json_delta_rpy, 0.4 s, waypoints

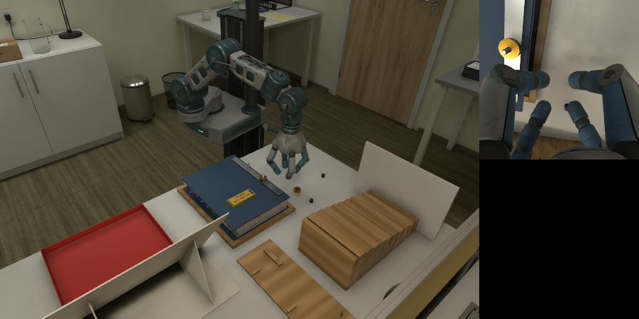R 162 558 857, 0 0 -100, -78 62 0, 40, tips 0 -29 157, 29 0 157, 0 29 157, -29 0 157. Base. Camera 929 1134 1597, -55 -59 -59, -72 69 -1

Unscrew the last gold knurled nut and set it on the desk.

{"arm": {"position": {"x": 31.5, "y": -20.9, "z": 26.6}, "rotation": {"roll": -0.1, "pitch": 0.2, "yaw": -26.0}, "thumb": {"thumb_x": 0.0, "thumb_y": 0.0, "thumb_z": 0.3}, "index": {"index_x": 0.8, "index_y": 0.0, "index_z": 0.2}, "middle": {"middle_x": 0.0, "middle_y": 0.7, "middle_z": 0.2}, "ring": {"ring_x": -0.3, "ring_y": 0.0, "ring_z": -0.1}}, "base": {"forward": 0.1, "left": 0.0, "turn_left": 0.0}}
